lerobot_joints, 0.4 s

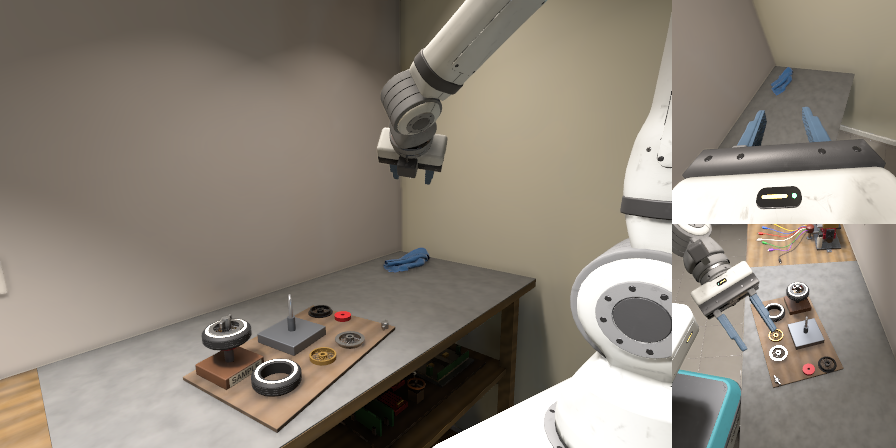R joints -14 -11 136 -81 45 -56, 485 -53 319, 67 -55 -50, -70 -69 -18, 52. Torso joints 355. Camera -98 412 362, 88 -44 -18, -45 -89 -4
{"j1.pos": -14.1, "j2.pos": -10.8, "j3.pos": 136.5, "j4.pos": -81.2, "j5.pos": 44.5, "j6.pos": -56.1, "grip.pos": 47, "t1.pos": 354.8}

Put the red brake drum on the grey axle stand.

{"j1.pos": -13.5, "j2.pos": -1.5, "j3.pos": 136.0, "j4.pos": -84.6, "j5.pos": 29.9, "j6.pos": -60.3, "grip.pos": 47, "t1.pos": 354.8}
